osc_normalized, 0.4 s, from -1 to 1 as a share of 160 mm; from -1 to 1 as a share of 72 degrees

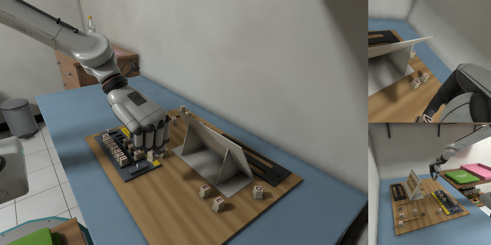R 514 -348 134, 2 -1 -100, 37 -93 2, 5, tips 21 46 176, 23 81 178, 10 63 90, -14 60 80, -31 60 72. Base. Camera 295 -806 511, 51 71 -49, 81 -58 0

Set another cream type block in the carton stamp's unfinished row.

[-0.051, 0.674, -0.064, -0.003, -0.001, -0.111, 1.00, 0.000, 0.000, 0.000, 0.000, 0.000, 0.000, 0.000, 0.000, 0.000, 0.000, 0.000, 0.000, 0.000, 0.000, 0.000, 0.000, 0.000, 0.000]
